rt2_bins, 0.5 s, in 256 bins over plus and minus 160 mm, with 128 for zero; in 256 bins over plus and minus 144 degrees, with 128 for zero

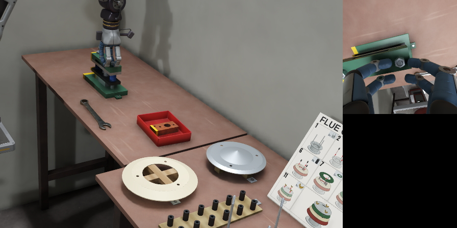R 823 63 979, 0 0 -100, -21 -98 0, 29, tips 18 -22 131, 18 23 131, -18 17 129, -18 -17 129. Camera 25 -1435 1650, 54 71 -45, 83 -55 10

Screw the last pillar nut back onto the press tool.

0 134 113 128 128 128 182 199 128 129 128 128 126 128 128 128 128 128 128 128
